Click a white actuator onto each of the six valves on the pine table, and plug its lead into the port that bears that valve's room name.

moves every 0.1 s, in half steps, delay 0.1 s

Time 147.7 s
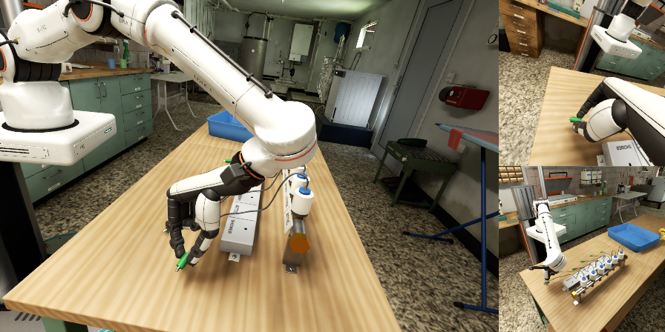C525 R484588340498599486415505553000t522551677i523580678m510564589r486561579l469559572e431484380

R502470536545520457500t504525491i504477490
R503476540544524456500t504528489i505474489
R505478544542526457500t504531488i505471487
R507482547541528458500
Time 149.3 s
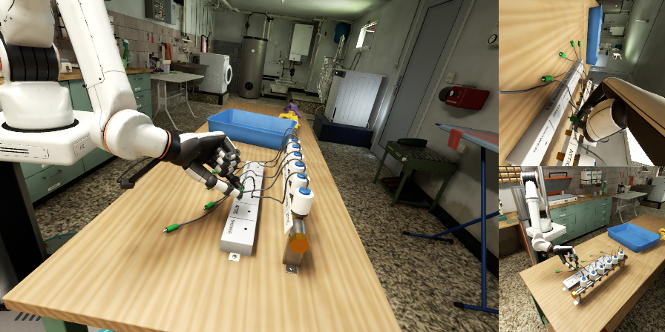C525 R504579386582557491515494599000t524551676i523579678m510564589r486561579l469559572e405450386

R513510515499510499500t503530488i505472488
hold
hold
Rt503522492i499477490m500500499r499501499
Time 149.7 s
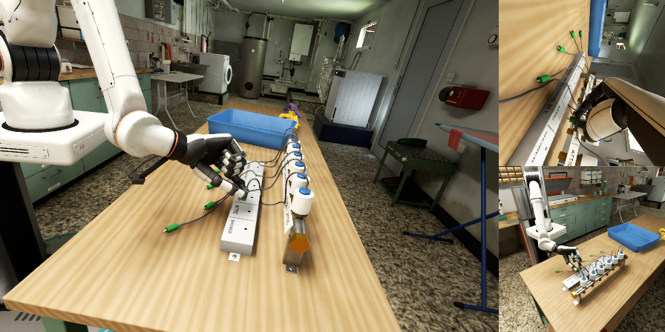C525 R507581388581556484522495597000t523552676i529579678m510564589r486561579l469559572e408450389

Rt504514496i496484494m500501498r499501498l500501499
Rt505512497i497486495m500501499r500501499
Rt505513496i500487495
Rm500500501l501499501
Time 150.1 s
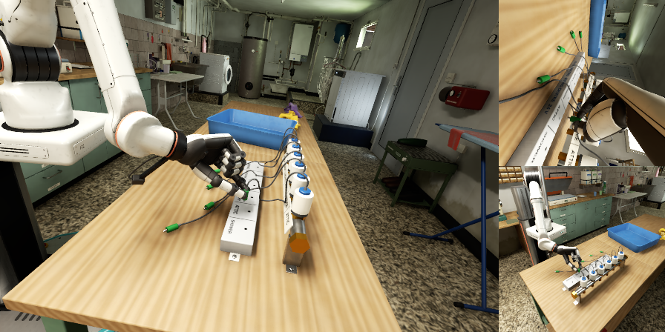C525 R507581388581556485522495598001t525550677i523580678m510565588r486562578l468560571e408450389

hold
hold
R508506500492500500500t500514496
R518514502483500499500
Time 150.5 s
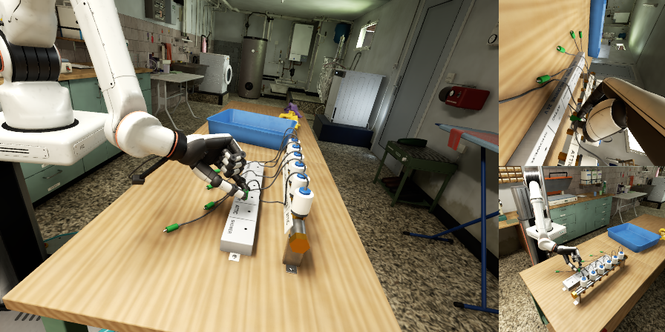C525 R507581388581556484522496598000t525551677i523580678m510565588r486562579l469559572e408450389

R518522502483500499500t500515495i502486495r499500500
R511526503489502499500t501519494i503483494
R504524502494502500500t502522492i504480492
R501520501497500500500t502524491i504477490
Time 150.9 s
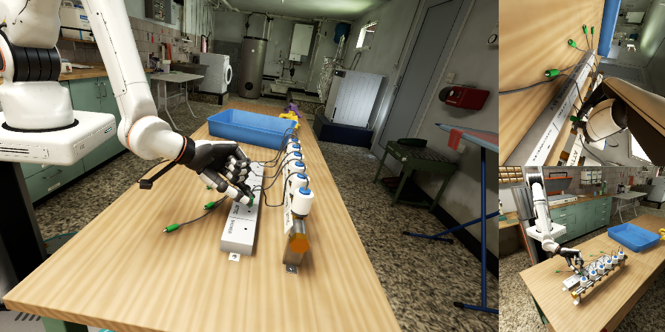C525 R511586388581554478522506597000t525551677i523580678m510565588r485562579l469559572e411452391

R500514500t502522492i504478491
R497512500t501515496i502485495m500500499r500500499l500501499
Rt501514496
R497506500t502517494i502482493m500499500l501500500
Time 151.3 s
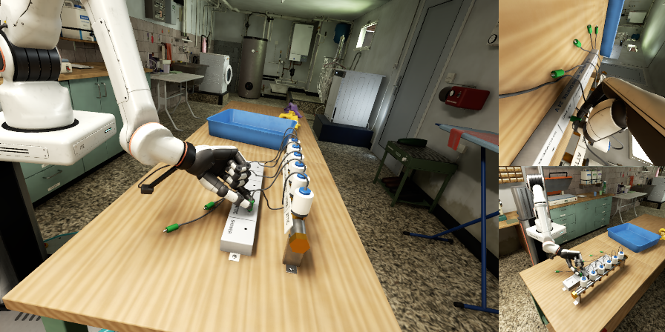C525 R511589388582553478522507597000t523551677i523581678m510565588r485561578l468560571e414455390

Rt503521493i503479492
Rt504523491i504476490r500500501
Rt504526490i505473489
Rt505529488i506470487
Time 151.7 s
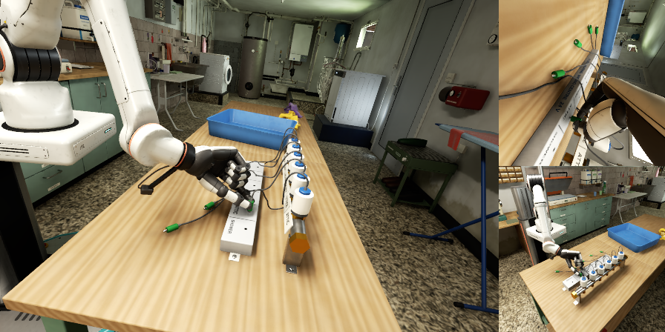C525 R511589388582553478522507597000t523552676i523580678m510564588r486561579l469560572e414455390

Rt505534485i507465483m499500501
R497502497506500500500t507547477i510453474l501500501
R496502496510500499500t507548475i510452472
R497504497507500499500t508548475i511451471
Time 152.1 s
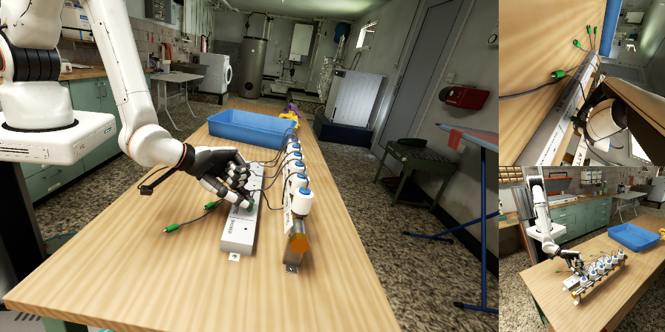C525 R511589388582554480522503598000t523553676i523580678m509564589r486561580l469560572e414455389

R499506499t507548475i511450471
R497508500
R497512500
R497514500
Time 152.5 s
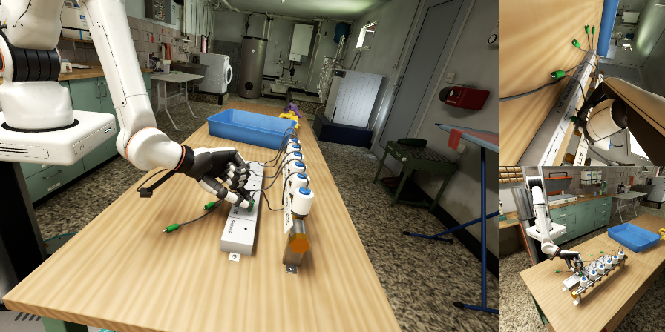C525 R511590388582554480522502598000t521555675i523581678m509564589r486561580l469560573e414456388

R499516499
R499518499
Rt512545476i511449470
R503506497t508541478i509457474
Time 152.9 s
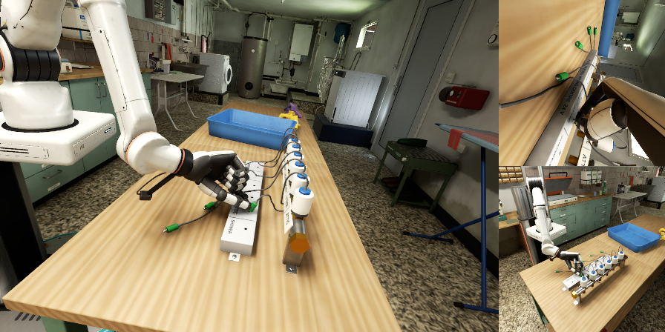C525 R510592388582554480522502598000t520561673i524574676m509564589r486561580l469560573e415457388

R501500499
R497494500t501497503i499502502m500498516r500496514l501496512
R497488500t502498503
Rt502500503i499500502
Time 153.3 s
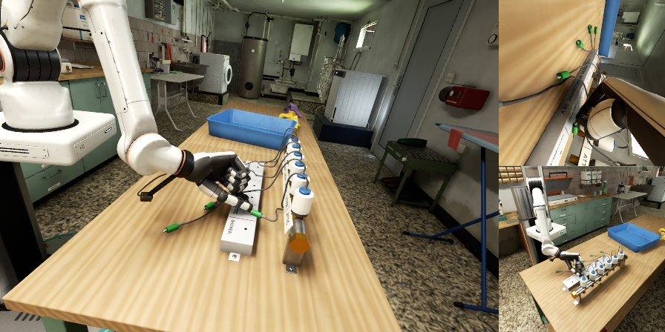C525 R511592388582554480522502598000t519559675i524575678m509561598r486558587l470556579e416458387

Rt503511497i502489496m500501502r500500502l501500502
Rt505532487i506468485m500500496r500501497l501501497
Rt506537483i507463482r500500496
Rt506534485i507466484m500500495r500500496l501501496
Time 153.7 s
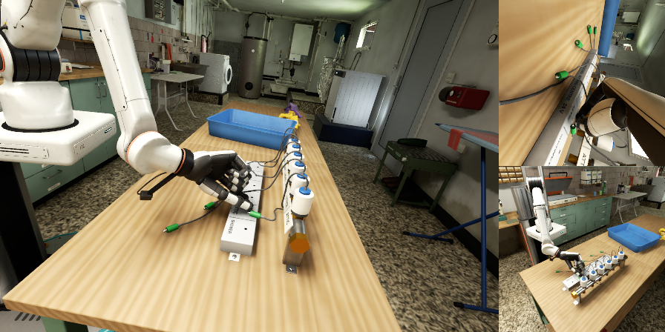C525 R511591388582554480522502598000t520560676i524574678m509562602r486558591l470556582e415457388

Rt505526488i505474488m500500495r500500496l501501496
Rt504518492i504482492r500500496
Rt503510495i503490496m500500496r500501496l500501497
Rt502502498i501498499m500500496r500501496l500500497
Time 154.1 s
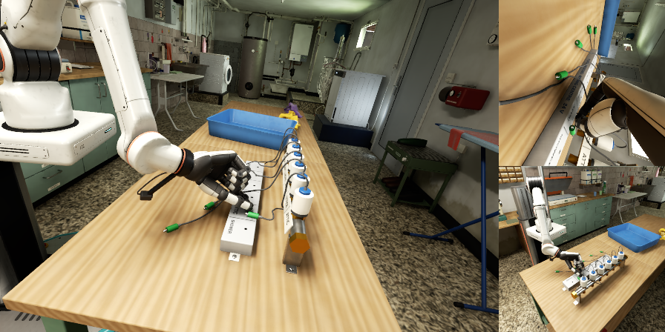C525 R511591388582554480522502598000t520560676i525574678m509562597r486558586l470557578e415457387

Rt501500499i499500500m500500496r500501496l500501497
Rt501500499m500501497r500501497l500501497
Rm500501500r499501500l500501500
Rm500500502r499501502l500499502
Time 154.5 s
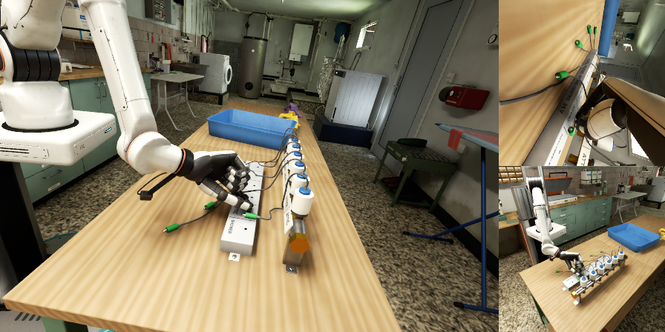C525 R511591388582554480522502598000t520557675i525575678m509563592r486559582l469559574e415457387

Rm500500503r500500503
Rt501502500m500500503l501499502
Rt500496501i499504501m500499506r500499505l501499505
Ri500502501m500499511r500498509l501498508
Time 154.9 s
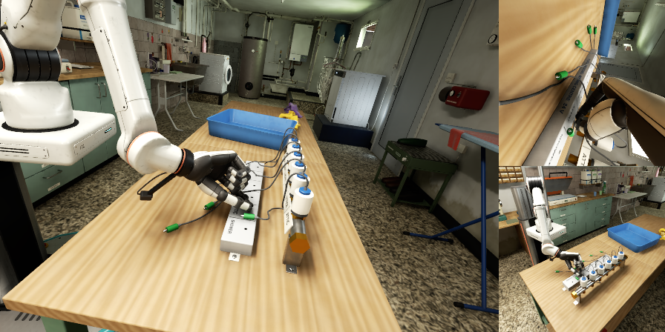C525 R511591388582554480522502598000t520557675i525575678m509563596r486559585l469557577e415457387

Rt501498501i500501501m500500509
Ri500498500
hold
Rt500502500i499498499
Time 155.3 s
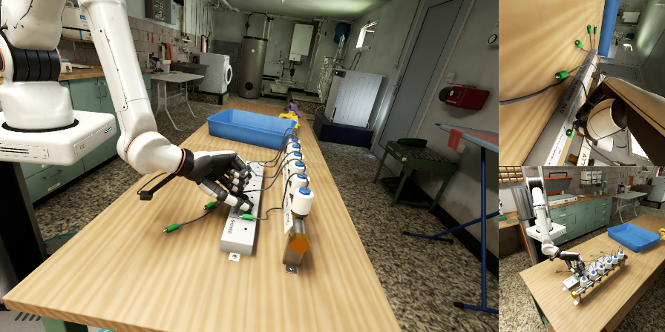C525 R511591388582554480522502598000t521554676i524576679m509562606r486557594l470555585e415457387

Rt500502500
Rt501503500i500499500
Rt500503500i500499500
Rt501501500i501496499
Rt502521492i504475490m500500497r500501498l500500498
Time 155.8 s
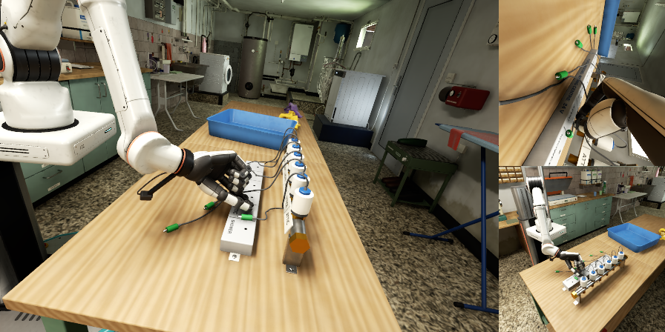C525 R511591388582554480522502598000t521557676i524576679m509562606r486557594l470555585e415457387

Rt505538483i508460480m500499495r500500496l501500496
Rt504530486i506469485r500500497l501500497
R499486499500498503500t503524489i505476488m500500498r500500498
R499470499501494507500t502505495i502495496m500500502r500500501l501500501
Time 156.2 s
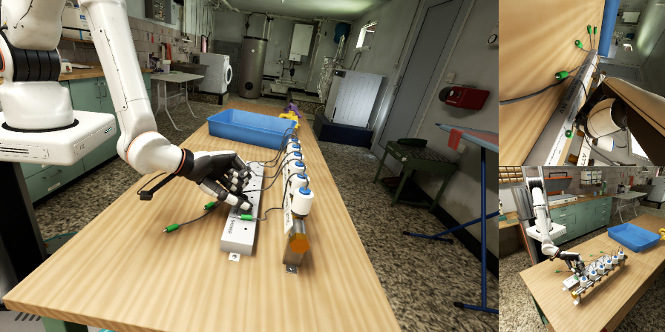C525 R511591388582554480522502598000t520558676i524572678m509561601r486557590l470555581e415457387

R499464490504488513500t501486500i499516501m500500504r500500503l500500502
R501474480503486519500t500480501i498522501m500500503l500500503
R502486472503482521500t500482502i498519502m500500502r500500502
R502492466504480523500t500492501
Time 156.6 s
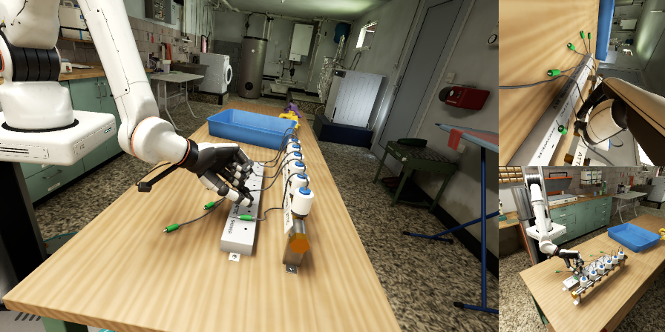C525 R511586386578561487515502599005t521547675i523585678m509561604r486557593l470555583e411454388

R501496465504482523500i499502500m500500501
R502500469503484521500t500501500i499501500
R500510479502488517500t500501500
R501518489501494510500t500501500
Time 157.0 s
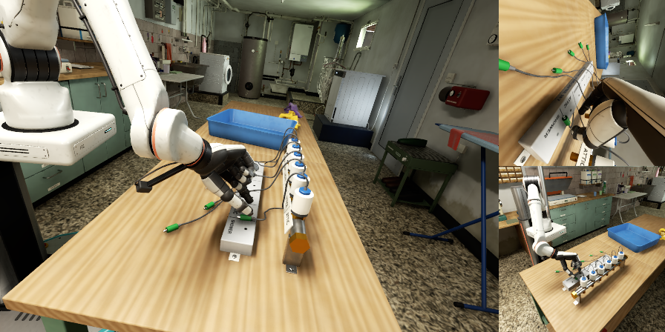C525 R511586379567574500499501600017t521540676i522594679m509562606r486557593l470555584e414458383

R499524496
R499522499t500501500
R499514501500500500500
R499504501t500501501
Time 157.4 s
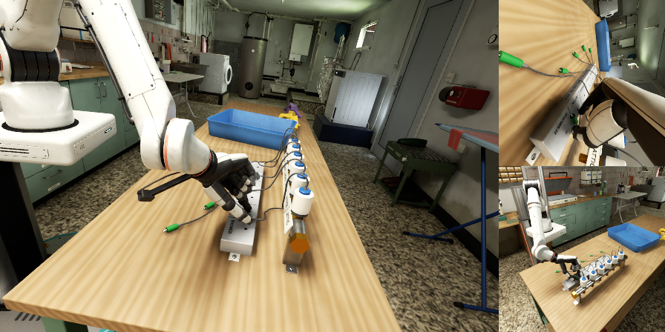C525 R511591378564577502497500600016t521541676i522594679m509562606r486557593l470555584e416462381

hold
hold
hold
R497500500
R497502497t500503500i500498500
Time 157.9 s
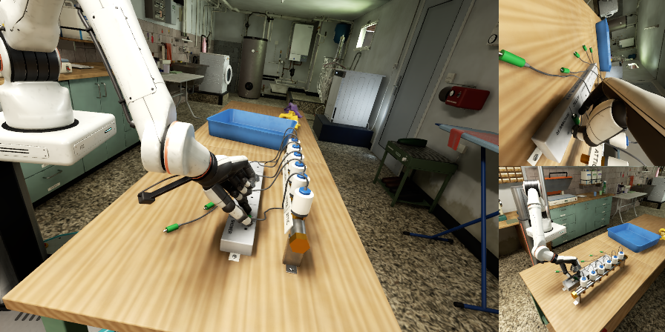C525 R511592378564577502497500600015t521541677i522594679m509562606r486557593l470555584e416462381

Rt500505500i500496500
Rt500505500
Rt500505500i501495500
Rt500505500i501495500
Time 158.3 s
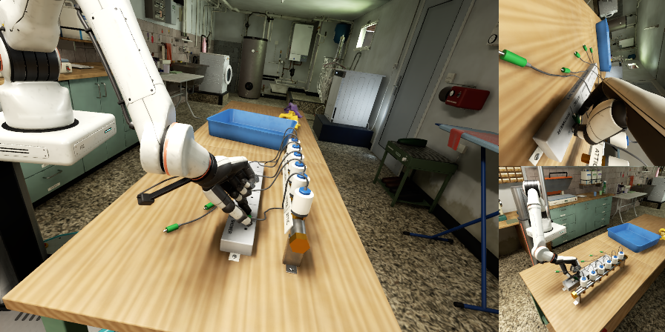C525 R511592378564577502497500600009t521546677i522592679m509562606r486557593l470555584e416462381

Rt500505500i501494500
Rt500505500i501493500
Rt500505500i501493500
Rt500505500i501492500
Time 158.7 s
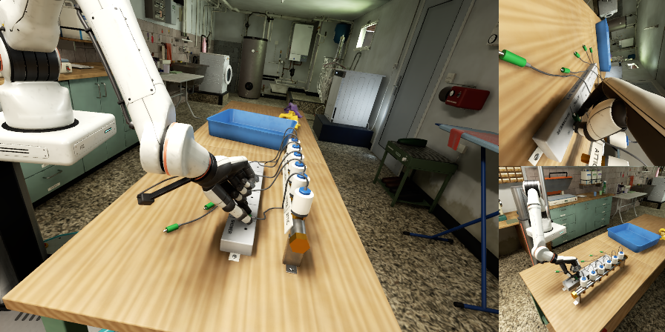C525 R511592378564577502497500600002t521551677i522588680m509562606r486557593l470555584e416462381

Rt500505500i501491499
Rt500502499i501493498
Rt501507497i502489496m500500497r500500498l500500498
Rt501512495i502484494m500499495r500500496l501500496
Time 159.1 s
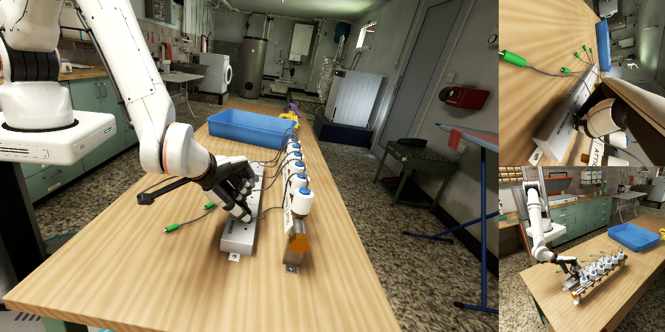C525 R510592378564576502497500600000t521554677i522584680m509562606r486557593l470555584e416462381

Rt501514495i502484494r500500496
Rm500500495r500500496l501501496
Ri503485495m500500495r500500496l501501496
Rt502512496r499500496
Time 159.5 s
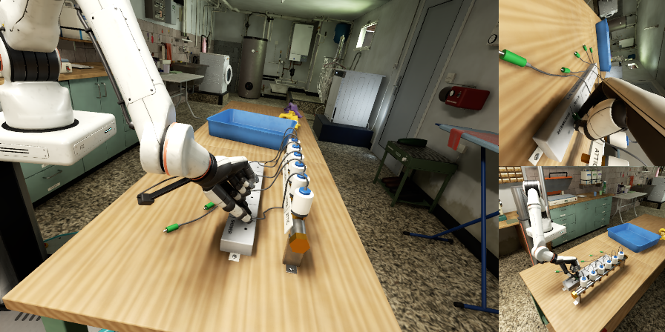C525 R511592378564577502497500600000t521555676i522583679m509561599r486557588l470556579e416462381

Rm500500496r499501496l500501497
Ri502484495m500500496r500501496l500501497
hold
R497496500t501513496m500500496r500501497l500501497
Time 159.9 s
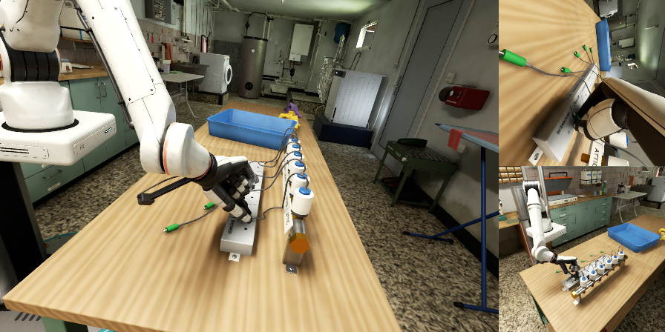C525 R511592378564577502497500600000t522554676i522583679m509562594r486557583l470557575e416462381

R499492501
R499484501m500501497r499502498l500501498
R499478501t501509497i502489497m500502498l500501499
Rt500506498i501492498r499502499l500501500
